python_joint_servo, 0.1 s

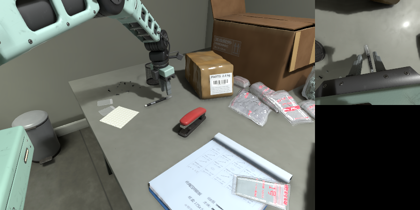R joints -49 75 -7 52 1 45 37, 728 368 46, 17 3 -99, 17 -99 0, 32. Torso joints 717. Camera 413 -331 443, 31 79 -52, 92 -39 -5
arm.servo_j([-0.847, 1.313, -0.119, 0.902, 0.016, 0.791, 0.643])
arm.gripper.move(0.032)
torso.move(0.717)

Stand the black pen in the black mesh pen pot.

arm.servo_j([-0.836, 1.386, -0.117, 0.826, 0.016, 0.790, 0.641])
